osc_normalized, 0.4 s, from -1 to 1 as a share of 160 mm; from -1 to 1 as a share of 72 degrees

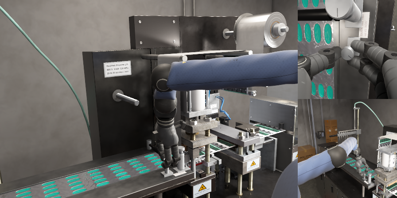R 688 466 1080, 31 9 -95, -70 -65 -29, 10, tips 0 -20 176, 15 15 178, -15 11 176. Camera -222 248 1523, 94 28 -21, 28 -96 -5

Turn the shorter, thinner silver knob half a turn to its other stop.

[-0.005, -0.002, 0.001, -0.164, -0.048, 0.481, 1.00, 0.000, 0.006, 0.002, 0.000, -0.016, -0.006, 0.000, 0.000, 0.000]
